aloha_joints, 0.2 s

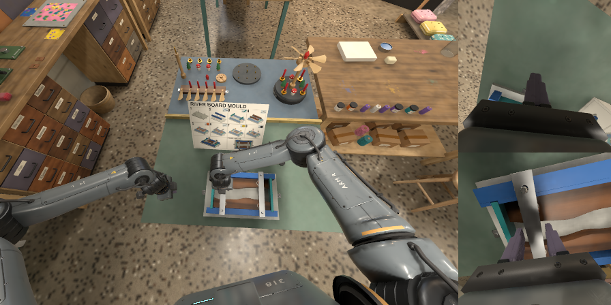R joints 70 8 -114 87 -63 -19 3, 364 -11 894, 0 0 -100, -24 -97 0, 42. L joints 78 45 -114 108 -61 -18 61, 385 232 952, 0 0 -100, 100 1 0, 0. Torso joints 597. Base. Head -12 67. Camera 217 -12 1706, 38 -8 -92, -20 -98 0
[1.369, 0.786, -1.993, 1.889, -1.063, -0.307, 1.058, 0.00, 1.220, 0.134, -1.990, 1.523, -1.092, -0.324, 0.060, 0.44, 0.597, 0.000, 0.000, 0.000, -0.202, 1.170]

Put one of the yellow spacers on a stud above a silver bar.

[1.369, 0.786, -1.993, 1.889, -1.063, -0.307, 1.058, 0.00, 1.247, 0.149, -1.971, 1.563, -1.123, -0.316, 0.083, 0.44, 0.597, 0.000, 0.000, 0.000, -0.202, 1.170]
